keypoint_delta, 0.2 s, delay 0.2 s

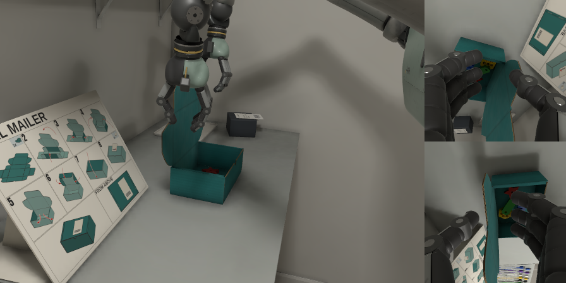R 8 217 1154, -6 99 -13, 95 2 -30, 39, tips 0 -30 145, 23 27 147, 0 27 147, -23 27 147. L -47 227 790, -2 98 20, -100 -3 5, 33, tips 0 27 145, 23 -24 146, 0 -24 146, -23 -25 146. Base. Camera 1325, 2 33 94, 100 -7 0

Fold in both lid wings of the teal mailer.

R473511509518503497502498500t500507499i500496500m500497500r500496500 L441485562521506493527497471t500500500i500499500m500500499r500499500 B500500500
